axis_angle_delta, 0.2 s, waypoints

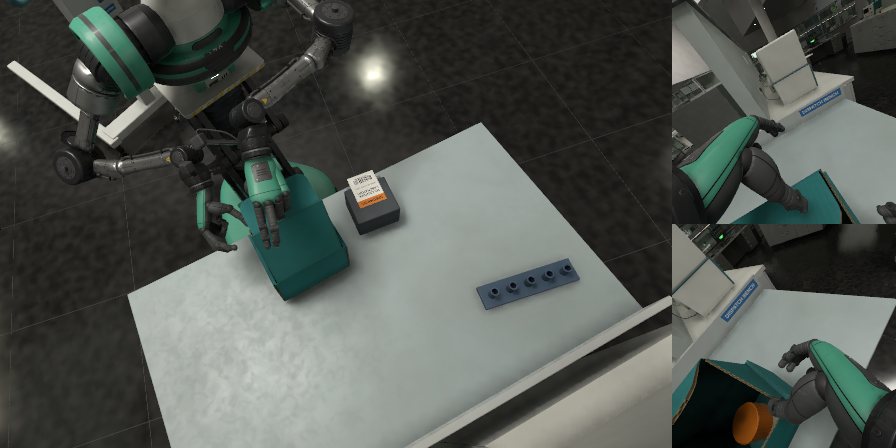R 451 -248 169, 80 37 -48, 22 -92 -34, 51, tips 15 14 124, 24 79 125, 6 81 125, -10 43 63, -22 40 57. L 551 -203 307, 24 -30 -92, -89 30 -33, 96, tips 15 12 123, 24 -106 124, 7 -107 125, -10 -41 66, -21 -39 60. Base. Camera 992 -304 1099, -38 23 -89, 67 74 -9

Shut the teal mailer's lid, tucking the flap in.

right position: 0.9 -4.9 0.5; rotation: -0.05 0.02 1.00 13.0; gripper: 7.9; thumb: 0.0 -1.5 0.0; index: 0.0 1.6 0.0; middle: 0.0 1.4 0.0; ring: 0.0 -0.1 0.1; little: 0.0 0.0 0.1
left position: 0.0 -0.1 0.0; rotation: 0.91 -0.39 0.15 0.1; thumb: 0.0 0.0 0.0; index: 0.0 0.0 0.0; middle: 0.0 0.0 0.0; ring: 0.0 0.0 -0.1; little: -0.1 0.0 0.0
base: 0.0 0.0 0.0
